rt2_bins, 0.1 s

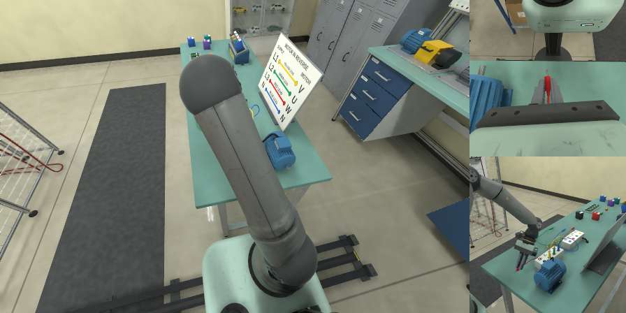R 367 -8 64, -63 -7 -77, -11 99 0, 11. Camera 5 134 653, 58 -13 -80, -22 -98 0

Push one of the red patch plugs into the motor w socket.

0 120 138 134 128 128 128 255
